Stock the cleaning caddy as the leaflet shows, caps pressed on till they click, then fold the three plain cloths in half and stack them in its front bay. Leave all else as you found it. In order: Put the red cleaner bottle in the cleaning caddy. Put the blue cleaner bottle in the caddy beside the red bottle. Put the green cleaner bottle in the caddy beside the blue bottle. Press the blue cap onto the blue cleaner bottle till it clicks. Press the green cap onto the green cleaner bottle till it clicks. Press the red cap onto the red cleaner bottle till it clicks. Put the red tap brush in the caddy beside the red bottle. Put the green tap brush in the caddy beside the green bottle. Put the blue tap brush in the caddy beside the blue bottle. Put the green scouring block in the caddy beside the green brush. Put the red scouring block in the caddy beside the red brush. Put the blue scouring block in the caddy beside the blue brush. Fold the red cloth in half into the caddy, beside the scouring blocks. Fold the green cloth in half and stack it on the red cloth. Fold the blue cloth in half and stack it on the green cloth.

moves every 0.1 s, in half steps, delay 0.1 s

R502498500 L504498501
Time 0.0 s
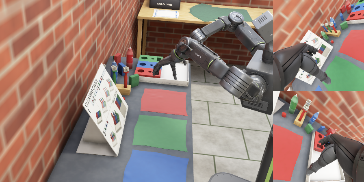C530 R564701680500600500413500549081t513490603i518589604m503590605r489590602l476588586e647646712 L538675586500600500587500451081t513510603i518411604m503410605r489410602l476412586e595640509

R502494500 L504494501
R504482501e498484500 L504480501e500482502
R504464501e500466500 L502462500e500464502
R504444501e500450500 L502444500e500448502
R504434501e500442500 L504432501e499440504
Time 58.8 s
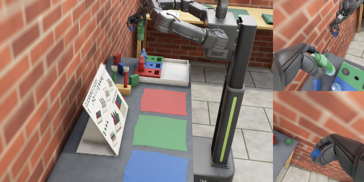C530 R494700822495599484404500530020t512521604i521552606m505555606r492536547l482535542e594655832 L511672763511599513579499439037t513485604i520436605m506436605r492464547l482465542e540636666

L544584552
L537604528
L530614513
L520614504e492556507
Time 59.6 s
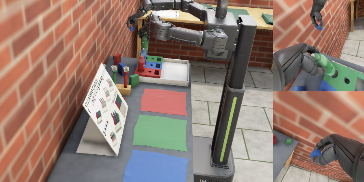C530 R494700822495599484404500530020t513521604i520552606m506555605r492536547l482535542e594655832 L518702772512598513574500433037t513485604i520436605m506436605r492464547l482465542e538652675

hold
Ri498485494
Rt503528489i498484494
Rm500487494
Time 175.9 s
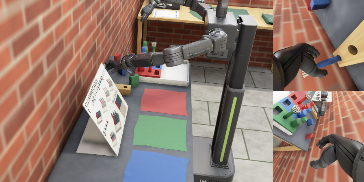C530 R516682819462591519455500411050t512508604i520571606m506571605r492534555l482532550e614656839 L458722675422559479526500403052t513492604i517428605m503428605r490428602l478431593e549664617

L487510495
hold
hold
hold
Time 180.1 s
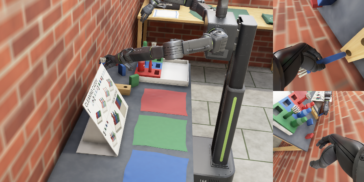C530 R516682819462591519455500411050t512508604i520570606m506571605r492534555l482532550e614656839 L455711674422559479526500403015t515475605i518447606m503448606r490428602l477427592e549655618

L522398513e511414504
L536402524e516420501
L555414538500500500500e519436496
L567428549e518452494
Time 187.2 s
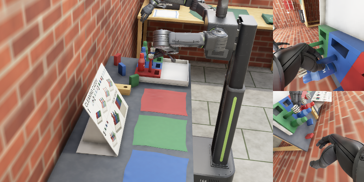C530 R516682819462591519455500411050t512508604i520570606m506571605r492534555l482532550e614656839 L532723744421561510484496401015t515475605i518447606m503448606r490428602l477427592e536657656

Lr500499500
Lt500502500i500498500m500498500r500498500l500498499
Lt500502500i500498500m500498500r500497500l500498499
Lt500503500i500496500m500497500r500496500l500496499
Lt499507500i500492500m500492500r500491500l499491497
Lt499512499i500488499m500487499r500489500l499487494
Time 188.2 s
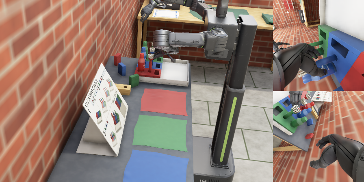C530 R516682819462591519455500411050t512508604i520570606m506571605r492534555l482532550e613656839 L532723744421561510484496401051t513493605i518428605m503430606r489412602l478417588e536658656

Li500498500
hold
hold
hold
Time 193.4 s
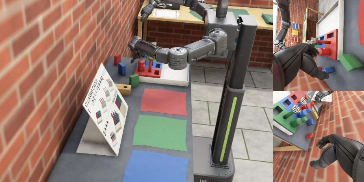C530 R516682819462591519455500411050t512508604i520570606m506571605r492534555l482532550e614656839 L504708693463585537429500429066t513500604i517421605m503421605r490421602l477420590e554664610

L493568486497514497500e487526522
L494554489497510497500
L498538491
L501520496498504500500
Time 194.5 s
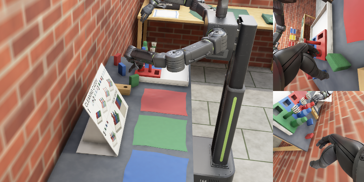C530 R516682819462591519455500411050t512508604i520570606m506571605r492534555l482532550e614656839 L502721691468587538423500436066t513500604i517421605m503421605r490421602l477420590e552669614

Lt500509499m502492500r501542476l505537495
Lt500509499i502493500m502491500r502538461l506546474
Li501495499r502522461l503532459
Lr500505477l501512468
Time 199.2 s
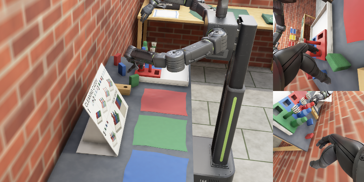C530 R516682819462591519455500411050t512508604i520570606m506571605r492534555l482532550e614656839 L502721691468587538423500436081t513511603i520411604m505410605r492466556l482467550e552669614

L500534498
L500538498
L502540498
L502540498
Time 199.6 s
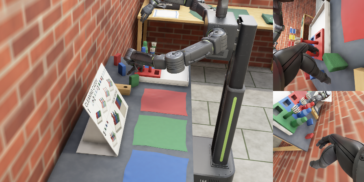C530 R516682819462591519455500411050t512508604i520570606m506571605r492534555l482532550e614656839 L502726691468587538423500436081t513511603i520411604m505410605r492466556l482467550e552672615

L502536498
L502530498
L500520498
L500512498
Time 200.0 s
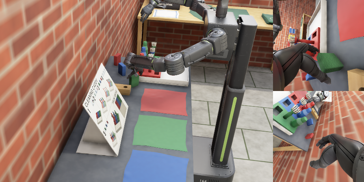C530 R516682819462591519455500411050t512508604i520570606m506571605r492534555l482532550e614656839 L502732691468587538423500436081t513511603i520411604m505410605r492466556l482467550e552675616

hold
hold
hold
hold
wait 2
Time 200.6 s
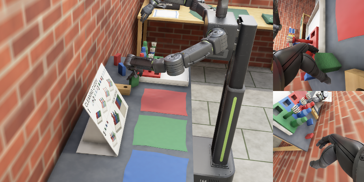C530 R516682819462591519455500411050t512508604i520570606m506571605r492534555l482532550e614656839 L502733691468587538423500436081t513511603i520411604m505410605r492466556l482467550e552675616

L502498498502500500500t500494501i500504501m500502500
Lt500490501i500508501m500505500
Lt500491501i500508501
Lt500493501i500506501m500505500
Lt500494500i500505500m500505500
Lt500494500i500505500m500505500
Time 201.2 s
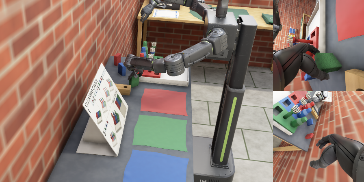C530 R516682819462591519455500411050t512508604i520570606m506571605r492534555l482532550e614656839 L502733691468586539423501436071t513501604i520419605m505415605r492466556l482467550e552676616

Lm500505500
Lt500495500i500504500m500505500
Lt500499500i500499500m500505500
Lm500505500
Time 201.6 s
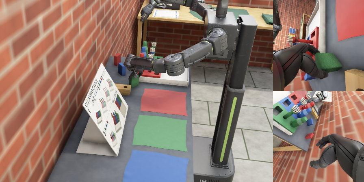C530 R516682819462591519455500411050t512508604i520570606m506571605r492534555l482532550e614656839 L502733691468586539423501436061t513496604i520423605m505421605r492466556l482467550e552676616

Li500499500m500501500
Lt500493500i500504500m500502500r500500499
Lt500487500i500507501m500504500r500500497l500500498
Lt500482499i499509500m500507499l501500498
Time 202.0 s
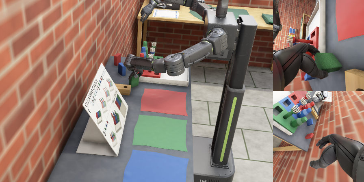C530 R516682819462591519455500411050t512508604i520571606m506571605r492534555l482532550e614656839 L502733691468586539423500436059t513495604i520424605m505423605r492466555l482467550e552676616

Lt500484499m500508499
Lr500500498l501500498
Lr500500498
Lt501484499r500500498l500500498
Lr500500498l500500498
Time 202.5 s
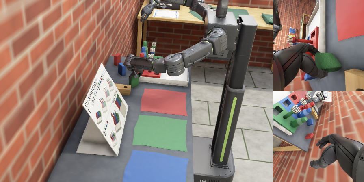C530 R516682819462591519455500411050t512508604i520570606m506571605r492534555l482532550e614656839 L502733691468586539423500436057t513494605i520424605m505424605r492466552l483467547e552676616

hold
Lr500500498l500500498
hold
L502484498e496488501
L502466498r500499498l500499499e497480497
L502440498e500468490
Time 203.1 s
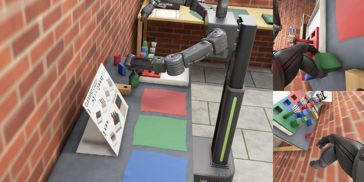C530 R516682819462591519455500411050t512508604i520571606m506571605r492534555l482532550e614656839 L502732691468586539423501436057t513494605i520424605m505424605r492466549l482467544e552675616

L503418497e501462488
L503402497
L503394497500500500500
L500392498
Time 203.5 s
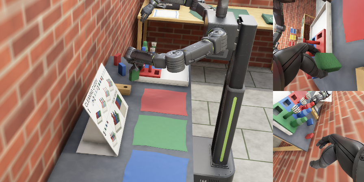C530 R516682819462591519455500411050t512508604i520570606m506571605r492534555l482532550e614656839 L502720690468586539423500436057t513494605i520424605m505424605r492465548l482466543e552670614

L503392497
L500390498e499454496
L503392497
L506392501
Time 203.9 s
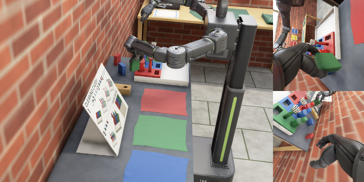C530 R516683819462591519455500411050t512508604i520570606m506571605r492534555l482532550e614656839 L502703690468586539424500436057t513494605i520424605m505424605r492465548l482466543e553663612

L510394508
L520406523500494500500
L529422539500488500500
L541446556500482500500e499466504
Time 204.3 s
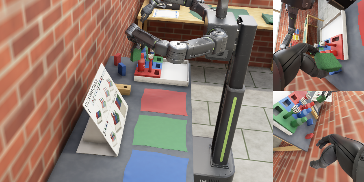C530 R516682819462591519455500411050t512508604i520570606m506571605r492534555l482532550e613656839 L503687692467586538424500434057t513494605i520424605m505424605r492465548l482466543e552657612

L551466570500478500500
L556482581502476500500
L561490587502474500500
L563494589502474498500
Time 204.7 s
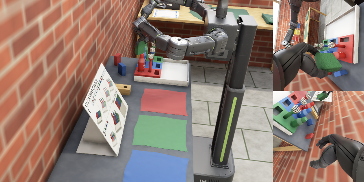C530 R516682819462591519455500411050t512508604i520570606m506571605r492534555l482532550e613656839 L510682703463587533433500426057t513494605i520424605m505424605r492465548l482466543e552652613

L563496589502474498500
L564496591502474498500e480464539
L564496591502476500500e478456546
L564496591502476500500e478446557
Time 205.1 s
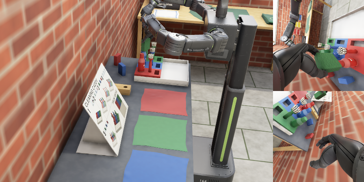C530 R516682819462591519455500411050t512508604i520571606m506571605r492534555l482532550e613656839 L519681717459587528444500417057t513494605i520424605m505424605r492465548l482466543e550648617

L565498589502476500500e478444565
L565498589502474500500
L565498589502474500500
L565496589502474500500
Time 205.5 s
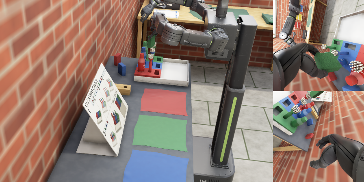C530 R516682819462591519455500411050t512508604i520570606m506571605r492534555l482532550e613656839 L528681731455587522456500410057t513494605i520424605m505424605r492465548l482466543e546639627

L562496591502474500500
L562496591502474500500
L562496591502474500500
L562496591502474500500
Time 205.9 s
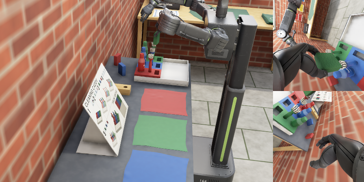C530 R516683819462591519455500411050t512508604i520571606m506571605r492534555l482532550e613656839 L537681746453587515470500405057t513494605i520424605m505424605r492465548l482466543e543631642

L563498589502474500500
L558510584502476500500e504488617
L551524576502478500500e505500610
L537550559502484500500e501520592
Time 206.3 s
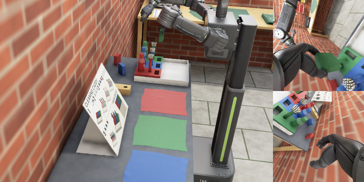C530 R516683819462591519455500411050t512508604i520571606m506571605r492534555l482532550e613656839 L546681760451587508483500401057t513494605i520424605m505424605r492465548l482466543e542628660

L524574542e493542570
L513592527e487558550
L503600517e485570540
L498604512e484572527
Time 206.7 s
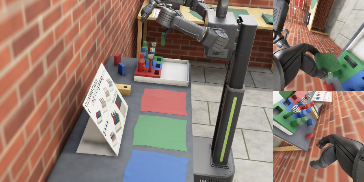C530 R516683819462591519455500411050t512508604i520570606m506571605r492534555l482532550e613656839 L550693767451587506489500401057t513494605i520424605m505424605r492465548l482466543e542632673

L492604507e487574524
L487600503e488570516
L483590503
L484574501
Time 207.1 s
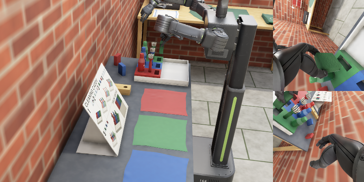C530 R516682819462591519455500411050t512508604i520570606m506571605r492534555l482532550e613656839 L548709768451587506489500401057t513494605i520424605m505424605r492465548l482466543e540643677

L486556499
L490536498
hold
hold
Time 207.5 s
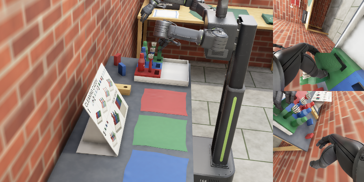C530 R516682819462591519455500411050t512508604i520571606m506571605r492534555l482532550e613656839 L546718769451587506488501401057t513494605i520424605m505424605r492465548l482466543e539651678

hold
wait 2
L503502497
L504504493502498500500
L506508493
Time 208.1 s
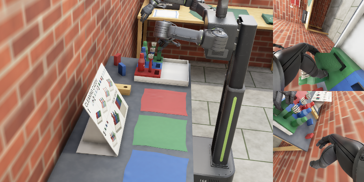C530 R516682819462591519455500411050t512508604i520571606m506571605r492534555l482532550e613656839 L545719769451587506488501401057t513494605i520424605m505424605r492465548l482466543e539652678

L504508493
L503510497
L503512497t502484499i500508501m499507500r500499499l500499499
L502514498
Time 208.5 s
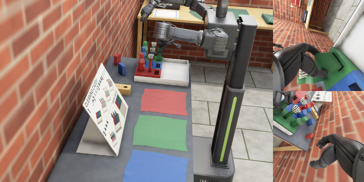C530 R516682819462591519455500411050t512508604i520570606m506571605r492534555l482532550e613656839 L546720768451587507489501401057t513494605i520424605m505424605r492465548l482466543e539653677

L503514497
L501514496
L501514496
L500516498
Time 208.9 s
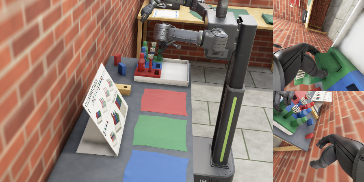C530 R516682819462591519455500411050t512508604i520570606m506571605r492534555l482532550e613656839 L546723768451587506489501401057t514494605i520424606m505424606r492465547l482465543e538655677

L502516498
L502514498
L502514498
L502514498
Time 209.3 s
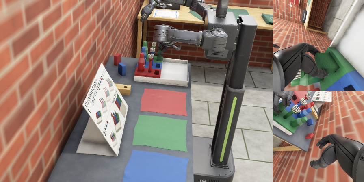C530 R516682819462591519455500411050t512508604i520570606m506571605r492534555l482532550e613656839 L546725768451587506489501401057t514494605i520424606m505424606r492465547l482465542e538657678

L503514497
L501514496t500484499i500508500r499499500
L501514496
L500514498
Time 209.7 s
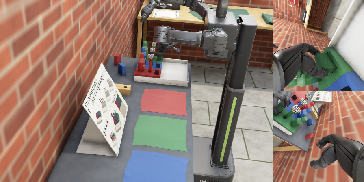C530 R516682819462591519455500411050t512508604i520571606m506571605r492534555l482532550e613656839 L546728768451587506489501401057t513494605i520424606m505424606r492464547l482465542e539659678

L502516498
L502514498e501506504
L503512497
hold
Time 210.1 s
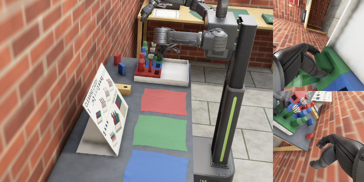C530 R516683819462591519455500411050t512508604i520571606m506571605r492534555l482532550e613656839 L546730768451587506489501401057t513494605i520424606m505424606r491464547l482465542e539661678

hold
L500498498
L500498498
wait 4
Lt501488499i500506500m500506499
Lt500496500i500502500m500502500
Lt500501500i500499500m500499500
Lt500501500i500499500
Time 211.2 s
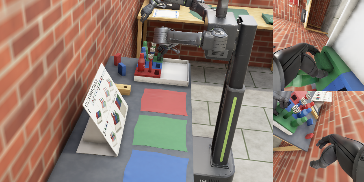C530 R516682819462591519455500411050t512508604i520570606m506571605r492534555l482532550e613656839 L546730768451587506489501401059t512495604i520424605m505423606r491464547l482465542e539661678

Lt500502500i500498500m500498500
Lt500502500i500497500m500497500
Lt500507500i500494500m500494500r500501501l500500501
Lt500511500i500493500m500491500
Lm500494500r500502505l501502504
Li500497500r500501504l501503504
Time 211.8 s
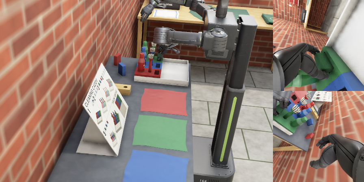C530 R516682819462591519455500411050t512508604i520571606m506571605r492534555l482532550e613656839 L546730768451587506489501401073t512502605i520417606m505417606r491465548l481465543e539661678

Ll501502505
Lr500500504l500500503
Lr500500504l500500502
Lr500501503
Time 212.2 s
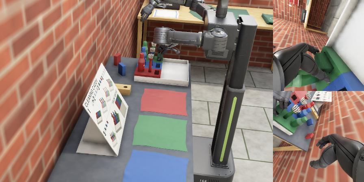C530 R516682819462591519455500411050t512508604i520571606m506571605r492534555l482532550e613656839 L546730768451587506489501401081t512507604i520414605m505414606r491466552l482467548e539661678

Lr500500501l500500501
Lr500500501
hold
L503496497
L507478497
L511456496
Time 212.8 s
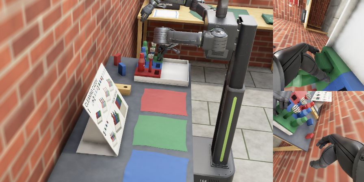C530 R516682819462591519455500411050t512508604i520570606m506571605r492534555l482532550e613656839 L546730768451587506489501401081t512508604i520414605m505414606r491466556l482467550e539661678

L515424497
L517402495
L515384497
L511378496e508406490
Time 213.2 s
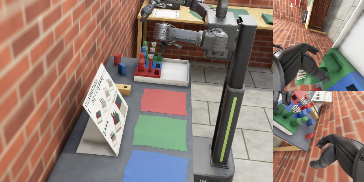C530 R516683819462591519455500411050t512508604i520571606m506571605r492534555l482532550e613656839 L548719768450587507489502401081t512508604i520414605m505414606r491466556l482467550e538655677

L507374497
L503374495
L499378485500498500500
L492386470500496498500
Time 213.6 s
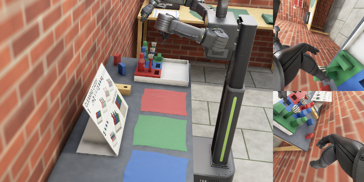C530 R516682819462591519455500411050t512508604i520571606m506571605r492534555l482532550e613656839 L548700768450587507489501401081t512508604i520414605m505414606r491466556l482467550e540641675

L481412445501488494500
L470440420502478490500e505462419
L460468400501472488500e502478404
L454484390501470486500e504490396
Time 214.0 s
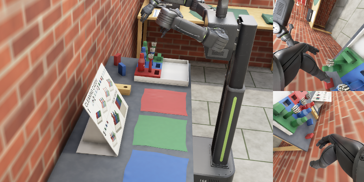C530 R516683819462591519455500411050t512508604i520570606m506571605r492534555l482532550e613656839 L545686759453588504496503400081t512508604i520414605m505414606r491466556l482467550e541631666

L453494384501468486500e504500393
L453498384501468486500e509506389
L454500382501468486500e515508389
L452500381501470486500
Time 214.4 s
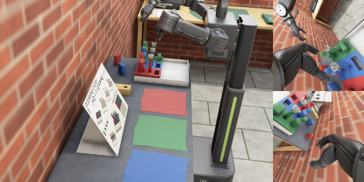C530 R516682819462591519455500411050t512508604i520570606m506571605r492534555l482532550e613656839 L538685742459591498513503401081t512508604i520414605m505414606r491466556l482467550e542630649

L452500381501470486500
L452500381499470485500
L452500381499468485500
L452500381499468487500
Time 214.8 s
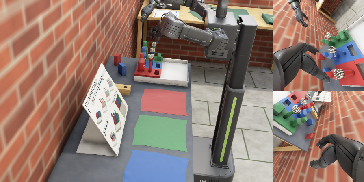C530 R516682819462591519455500411050t512508604i520570606m506571605r492534555l482532550e613656839 L531685724467594493529503404081t512508604i520414605m505414606r491466556l482467550e546632632

L454500380501468488500e549518404
L458502379501468488500
L466502380504468489500
L474502384506466489500
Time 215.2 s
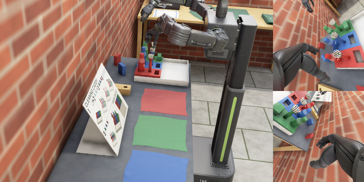C530 R516682819462591519455500411050t512508604i520571606m506571605r492534555l482532550e613656839 L524685705475596489545501411081t512508604i520414605m505414606r491466556l482467550e554635616

L479502387508466490500
L483504388508464490500
L485504388508464490500
L485504388508464491500
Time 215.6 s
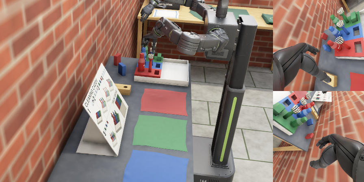C530 R516682819462591519455500411050t512508604i520570606m506571605r492534555l482532550e613656839 L520685687483598490560502420081t512508604i520414605m505414606r491466556l482467550e564641603

L485504388508464491500
L485504388508464491500
L487504389510464490500
L487504389510464490500
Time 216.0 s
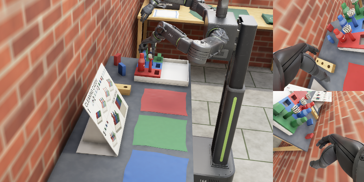C530 R516682819462591519455500411050t512508604i520570606m506571605r492534555l482532550e613656839 L518686670490599492575503434081t512508604i520414605m505414606r491466556l482467550e575647593

L487504389508464491500
L487502389508466491500
L487502395508466491500
L490502404508470491500
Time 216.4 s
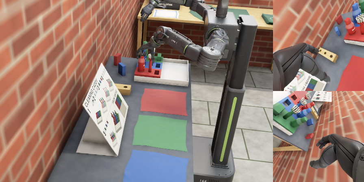C530 R516682819462591519455500411050t512508604i520570606m506571605r492534555l482532550e613656839 L516687653496600496586502449081t512508604i520414605m505414606r491466556l482467550e586653587

L492502423506474493500
L494502441503482495500
L497500465502488498500
L500500482
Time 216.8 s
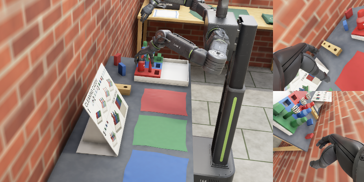C530 R516682818462591519455500411050t512508604i520571606m506571605r492534555l482532550e613656839 L515687641500600500592500461081t512508604i520414605m505414606r491466556l482467550e593656585

L501500494500498500500
hold
hold
hold
R492502488t500494500i499506499m500506500 L502498498
